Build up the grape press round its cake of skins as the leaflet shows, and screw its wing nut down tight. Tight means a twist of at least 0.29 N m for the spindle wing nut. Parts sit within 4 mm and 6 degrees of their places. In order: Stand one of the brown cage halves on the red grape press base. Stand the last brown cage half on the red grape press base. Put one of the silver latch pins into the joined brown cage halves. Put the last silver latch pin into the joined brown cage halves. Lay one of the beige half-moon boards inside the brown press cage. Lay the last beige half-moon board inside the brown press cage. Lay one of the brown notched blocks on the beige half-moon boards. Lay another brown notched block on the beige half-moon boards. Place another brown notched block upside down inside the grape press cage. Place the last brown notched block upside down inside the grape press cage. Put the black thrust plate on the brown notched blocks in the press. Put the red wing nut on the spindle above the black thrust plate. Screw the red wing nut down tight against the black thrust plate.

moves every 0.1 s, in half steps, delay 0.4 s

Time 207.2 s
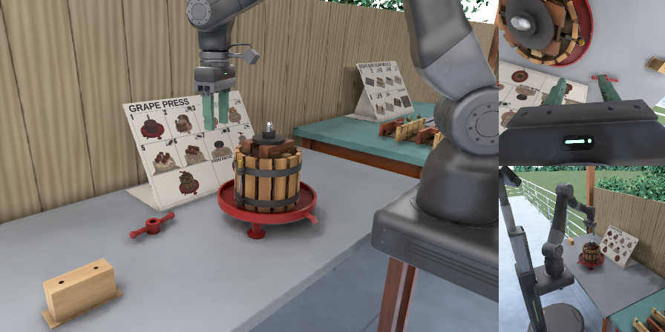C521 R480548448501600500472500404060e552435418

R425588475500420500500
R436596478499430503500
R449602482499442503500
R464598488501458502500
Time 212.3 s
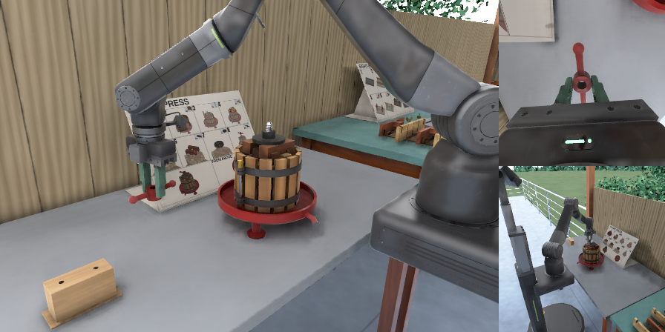C521 R448581437499600501583501444034e516466415

R583414528
R590420528
R596428530
R600438532
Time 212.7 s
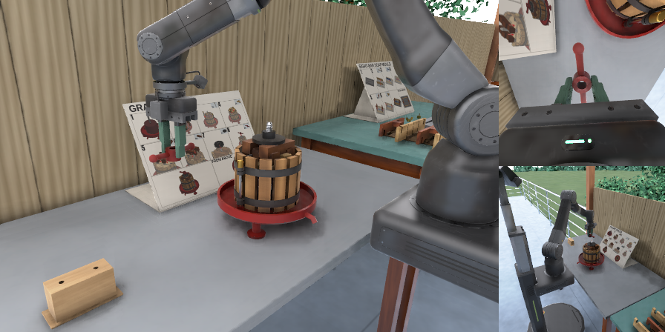C521 R460559441499600500583500444034e531449416

R603444535
R608454535
R608464535
R597478532
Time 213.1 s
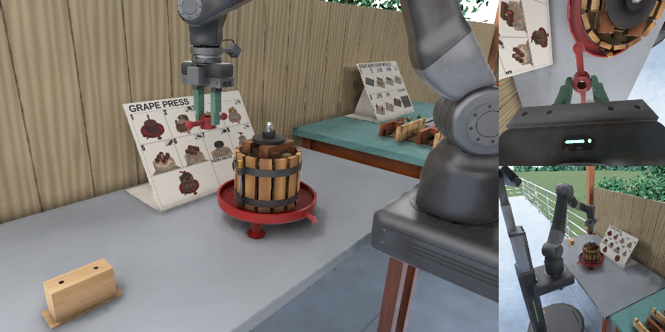C521 R480543448499600500583501444034e550436417

R581494527
R555518518
R533536510
R514536504
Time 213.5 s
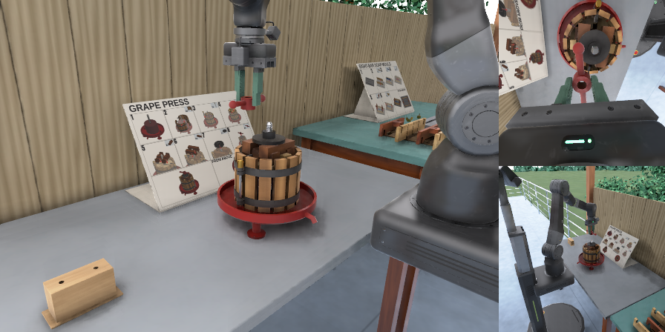C521 R502534455499600500583500444034e570427417

R505526502
R502512499500498500500
hold
R502498499
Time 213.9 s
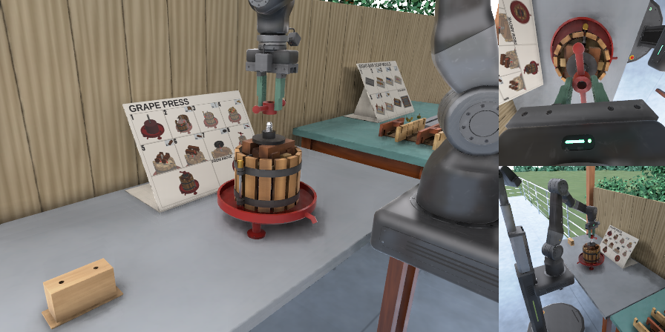C521 R513539458500600500583500444034e576426418

hold
hold
hold
R500498500
R500500500
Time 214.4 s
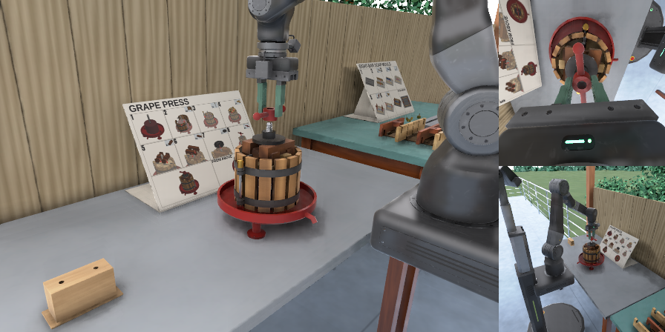C521 R513542458500600500583500445034e574426419

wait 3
R502498499
R502502499
R500504500
R500506500
R502508499
R503508501
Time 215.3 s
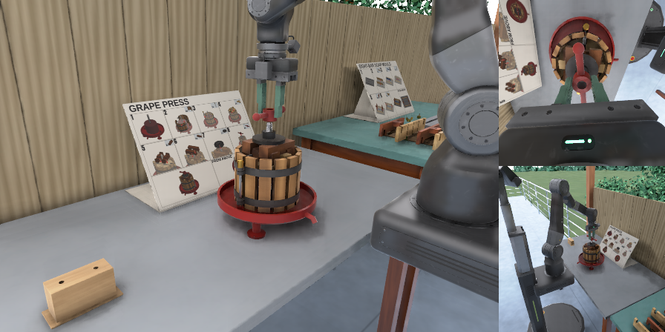C521 R513542458500600500583500445034e574426419

R503504501
R502500499
hold
hold
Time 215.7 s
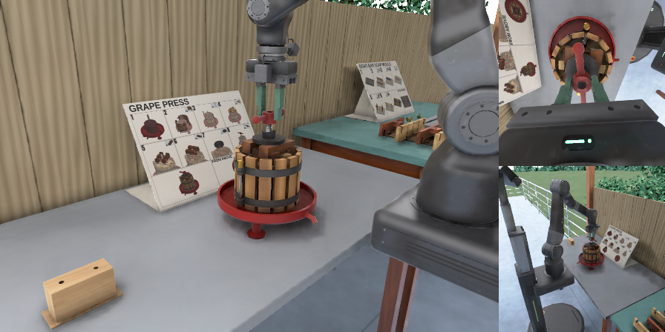C521 R513544458500600500583500445034e573427419

R502500499500516500500
R502500499500534500500
R502500499500556500500
R502500499500576500500
R502500499500592500500
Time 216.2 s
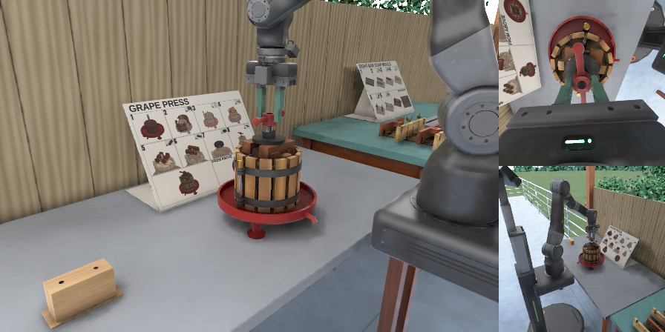C521 R513545458500600500582500443034e572427419

R502500499500598500500
R502500499500600500500
R502500499500600500500
R503500501500600500500
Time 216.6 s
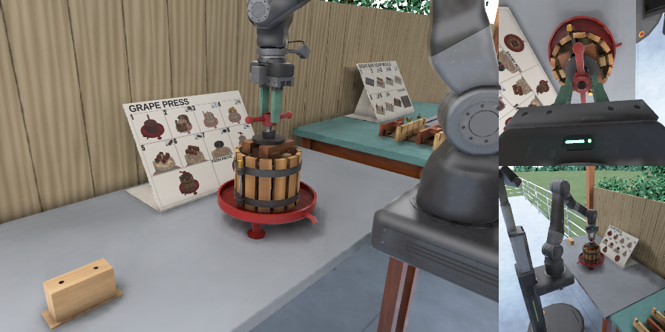C521 R513545458500600500547500412034e572427419

R503500501500596500500
R503500501500582500500
R502500499500564500500
R502500499500546500500
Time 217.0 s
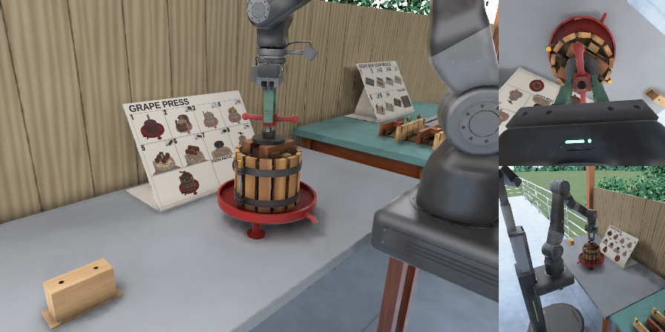C521 R513545458500600500473500404034e572427419

R502500499500530500515
R503500501500514500512
hold
hold
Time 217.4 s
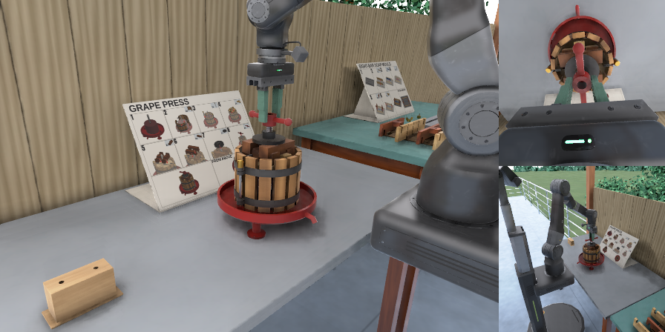C521 R513545458500600500425500433034e572427419

R500496500
R500484500
R502472499
R502468499
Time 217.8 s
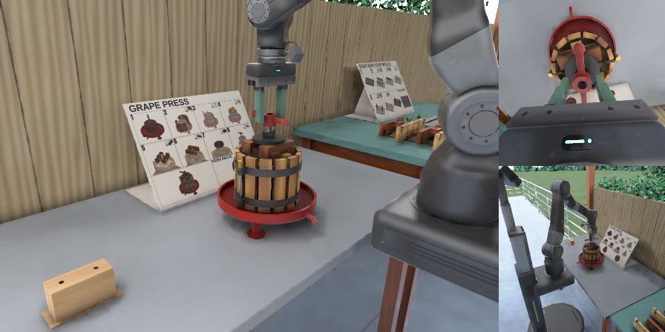C521 R513545459500600500419500441049e572427419

R502474499
R502486499
hold
hold
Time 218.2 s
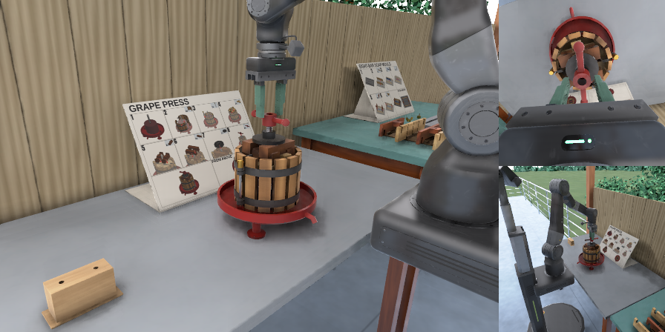C521 R513541459500600500419500441046e574426419

R516498512500500500460
R533498523500500500460
R547500532500500500460
R549502532500500500469
R541516517500498500500
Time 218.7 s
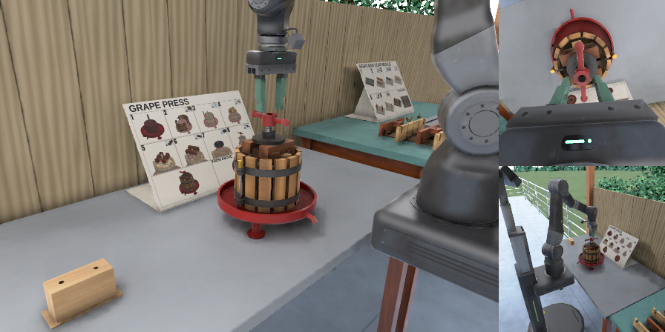C521 R513539458500600500419500441046e576426418

R528530494500496500500
R515532469500492500500
R503526451500488500500
R480514438502484499500
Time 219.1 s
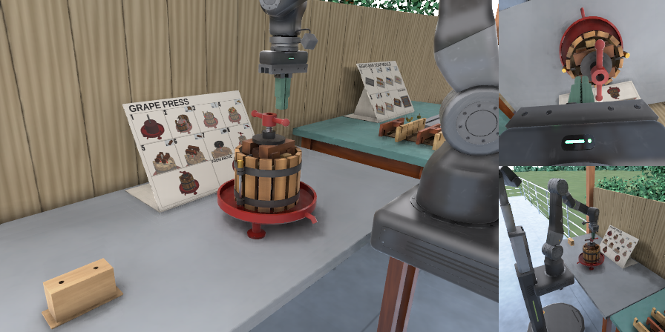C521 R521539465500600500420500441001e580425419

R460504435500480500500
R441500450500478500500
R430500472498478501500
R428500505498478501500
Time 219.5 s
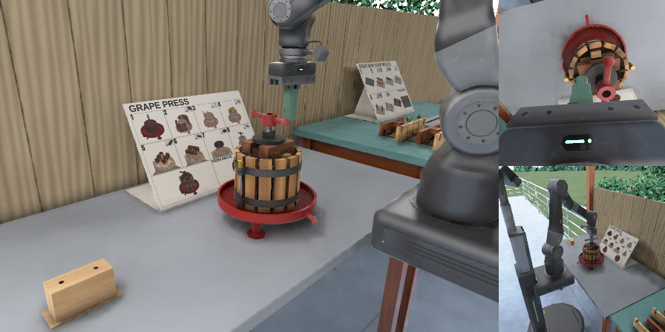C521 R524546457500600500424500435000e579425417

R435500535500478500500
R456500558501478502500
R485500572499478503500
R519500572499478503500
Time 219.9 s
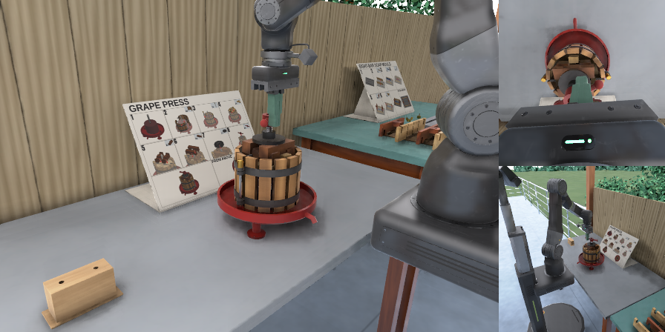C521 R513546449500600500434500425000e574426416

R545500562501478502500
R566500534502478499500
R576500506502478499500
R572500473500478500500
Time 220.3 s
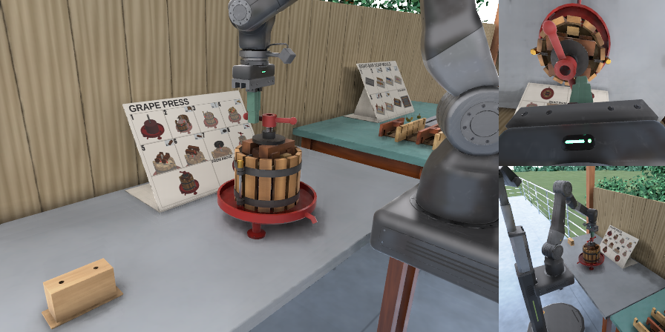C521 R503546460500600500448500415000e565430421

R557498446500476500500
R527498428502476499500
R496500425500478500500
R465502435500478500500
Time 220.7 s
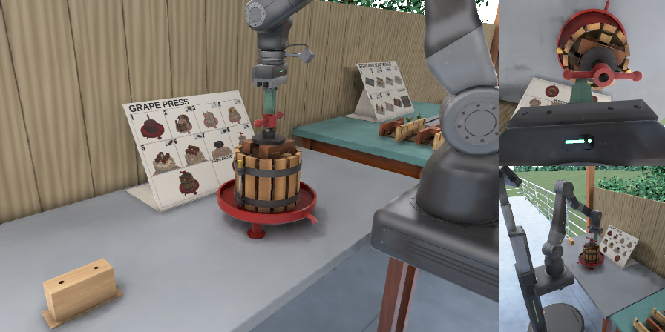C521 R515546468500600500463500407000e571428423

R441502455500478500500
R429500486497478499500
R428500519497478499500
R442500548498478501500
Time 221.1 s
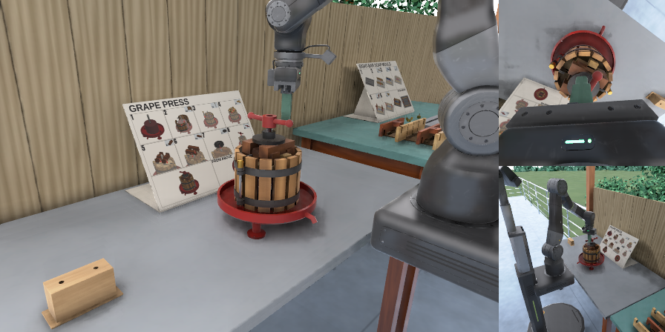C521 R521547453500600500482500402000e577425416

R466500566501478502500
R501500572501478502500
R528500569501478502500
R556500549501478502500
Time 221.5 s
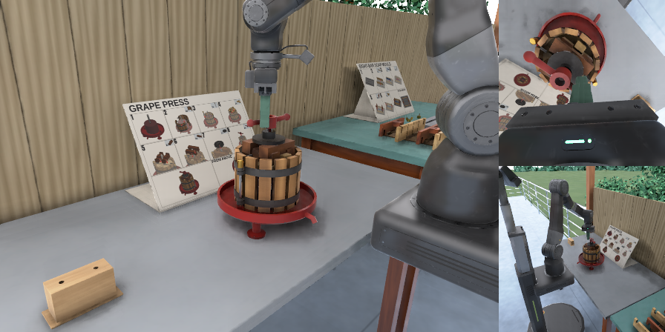C521 R507547451501600500497500400000e569428417

R572500524500478500500
R577500490502478499500
R568500461502478499500
R544500438500478500500
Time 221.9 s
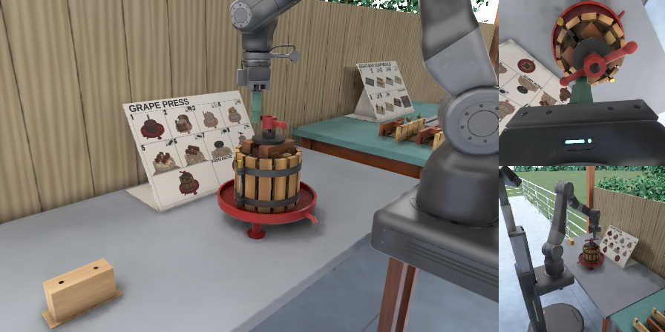C521 R506547465500600500514500401000e565430424

R515500426500478500500
R481500428499478498500
R454500441499478498500
R435500469500478500500
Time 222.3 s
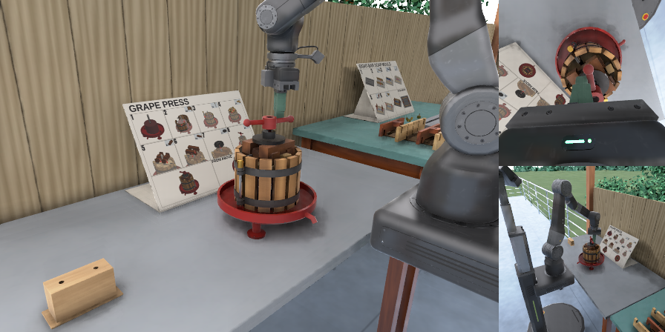C521 R520547464500600500530500405000e574426421

R428500498500476500500
R435500531498476501500
R450502554498478501500
R477500571499478503500
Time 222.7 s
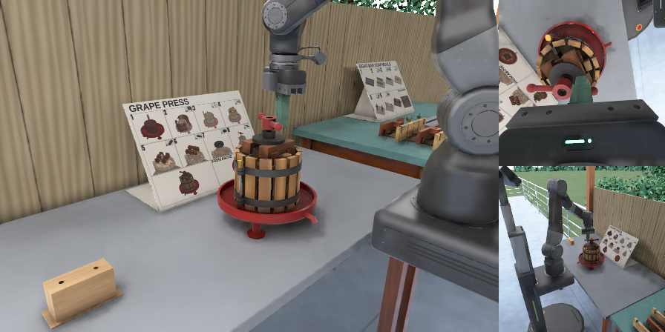C521 R517548450500600500546500411000e576426416

R511500574501478502500
R543500563501478502500
R566500542500478500500
R575500509500478500500
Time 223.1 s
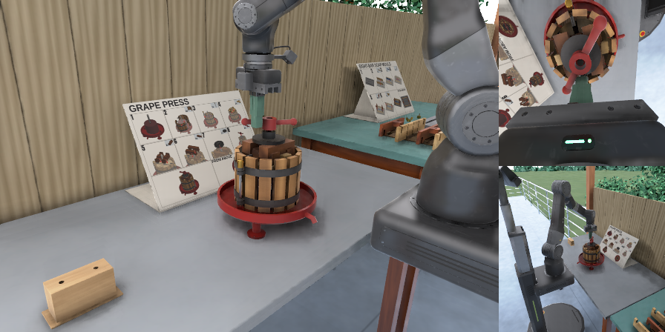C521 R504548455500600500561500420000e565429420

R573500479502478499500
R556498449502478499500
R534498432500478500500
R501500427500478500500
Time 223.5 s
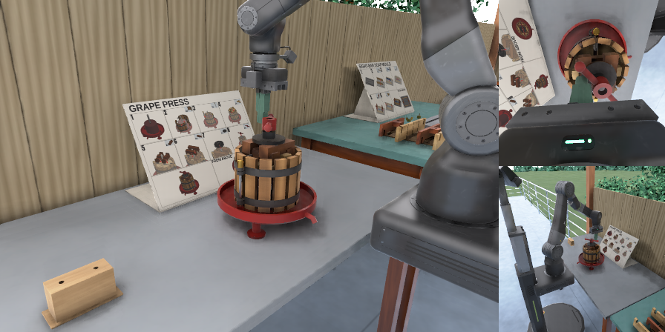C521 R511548468500600499573500432000e567429425

R470502432500478500500
R445500453500478500500
R429500479500478500500
R428502514499478498500
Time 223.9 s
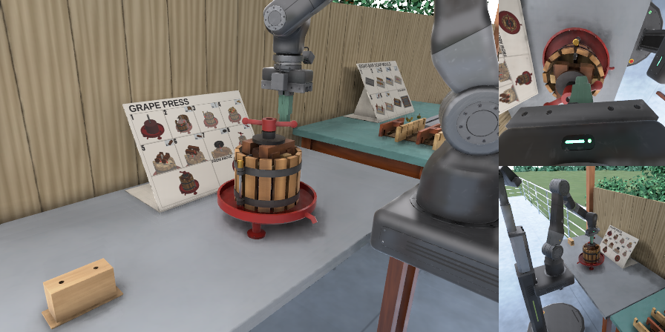C521 R522548459500600500584500445000e576426419

R438500541498478501500
R462500559498478501500
R488500566501480502500
R505500554501484502500
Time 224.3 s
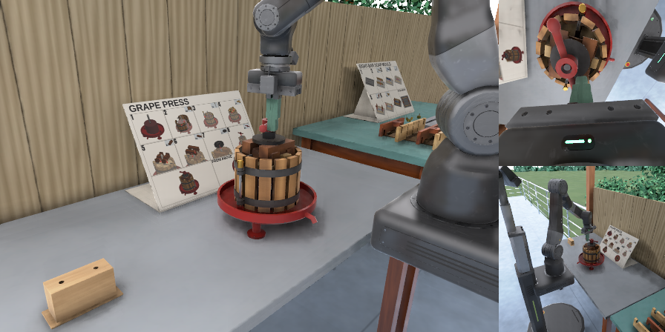C521 R512548449500600501592500460000e571427416

R512500535500490500500
R509498516
R505498504
hold
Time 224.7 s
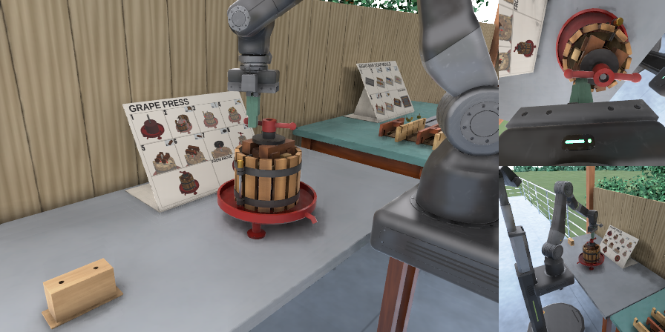C521 R503549462500600500597500477000e562431423

hold
R502486495
R500472491500502500500
R507464487
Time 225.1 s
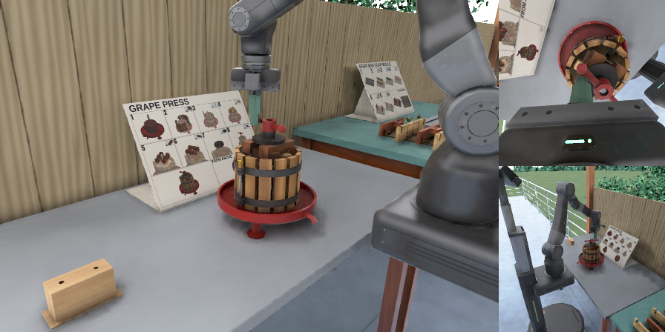C521 R504549465500600500598500480000e562431424

R517468486500502500540
R532478483501500502540
R543492479500498500540
R538502482500498500540
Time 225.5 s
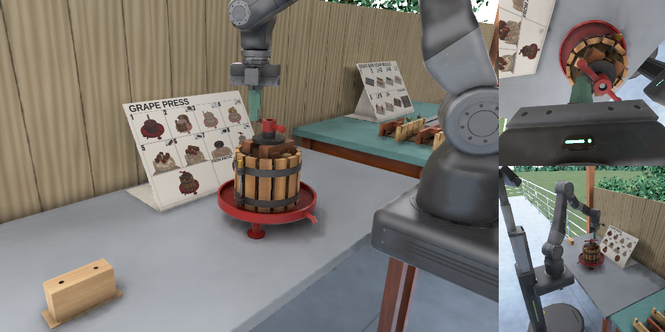C521 R504545464500600500598500479000e564430423

R523506488500498500540
R511504494500500500526
hold
hold
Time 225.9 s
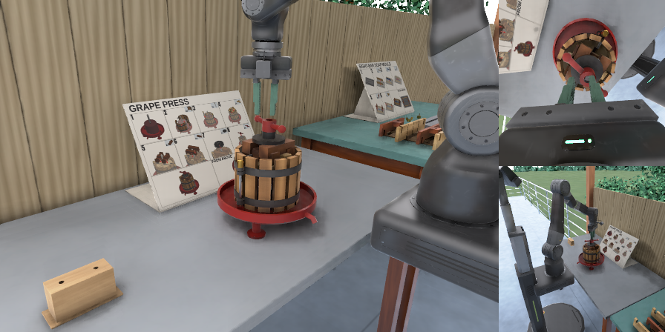C521 R511542460500600500598500480036e572427420

R502500499
R502514499
R502526499
R500528500
R502524499
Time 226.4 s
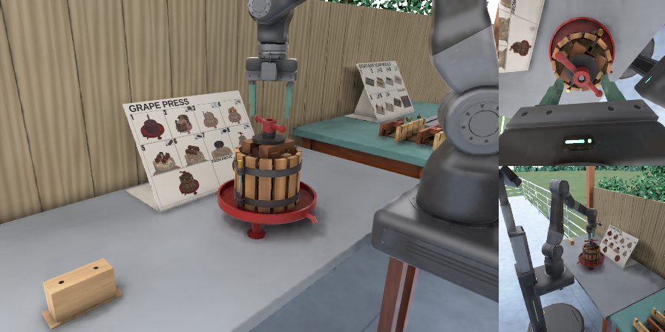C521 R513542459500600500598500480070e574426419

R502514499500512500500
R503504501500528500500
R501500502500546500500
R502498499500558500500
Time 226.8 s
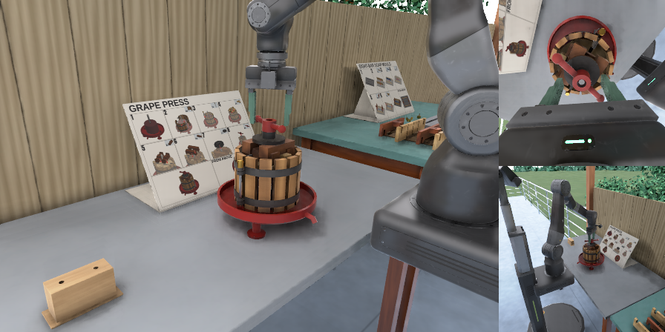C521 R513548458500600500598500480070e571427420

R502498499500564500500
R502500499500564500500
R502500499500560500500
R503500501500554500500
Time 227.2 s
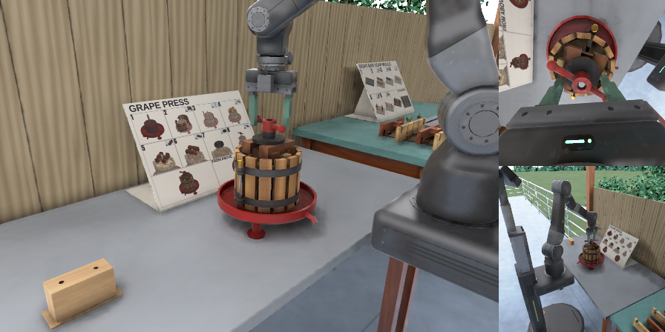C521 R513549459500600500589500455070e569428420

R503500501500542500500
R503498501500528500500
R502498499
hold
